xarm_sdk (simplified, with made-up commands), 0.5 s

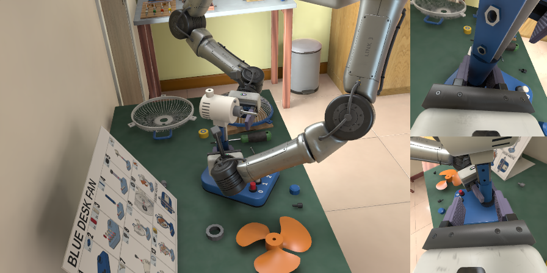R 248 -52 160, 82 50 -28, 53 -85 1, 60. L 321 -29 93, -52 -82 -26, -84 54 0, 34. Base. Camera 898 770 812, -45 -70 -55, -80 59 -9
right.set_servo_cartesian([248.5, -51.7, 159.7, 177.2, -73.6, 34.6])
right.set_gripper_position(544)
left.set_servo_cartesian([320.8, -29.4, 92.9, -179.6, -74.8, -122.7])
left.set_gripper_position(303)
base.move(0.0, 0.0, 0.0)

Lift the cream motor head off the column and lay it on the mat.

right.set_servo_cartesian([271.1, -52.6, 190.8, 217.0, -89.5, -10.1])
left.set_servo_cartesian([321.3, -29.0, 93.5, -179.0, -74.8, -123.3])
left.set_gripper_position(0)
